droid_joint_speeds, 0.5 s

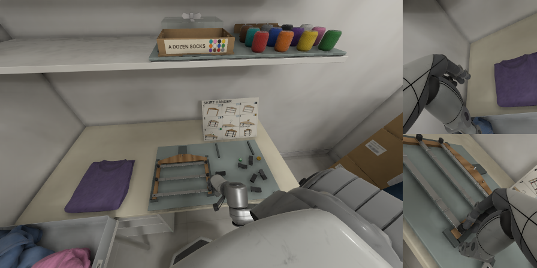R joints -13 47 -53 129 -21 -66 70, 340 -229 816, 3 1 -100, 100 -1 3, 25, tips 15 30 134, 25 69 134, 6 72 135, -11 44 71. L joints 2 76 12 135 65 -82 42, 495 451 1171, 0 0 -100, -100 0 0, 104, tips 9 10 133, 25 -112 135, 6 -113 135, -11 -113 131. Torso joints 836. Base. Head -29 46. Camera 121 -36 1536, 61 -34 -72, -48 -88 0

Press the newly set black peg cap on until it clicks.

[0.01, 0.01, 0.01, 0.07, 0.04, -0.06, -0.03, 0.74, 0.000, 0.000, 0.000, 0.002, 0.006, 0.003, 0.000, 0.000, 0.000, 0.000, 0.000, 0.000, 0.00, 0.00, 0.00, 0.00, 0.00, 0.00, 0.00, 0.00, 0.000, 0.000, 0.000, 0.000, 0.000, 0.000, 0.000, 0.000, 0.000, 0.000, 0.000, 0.000, -0.001, 0.000, 0.000, 0.000, 0.00, 0.00]
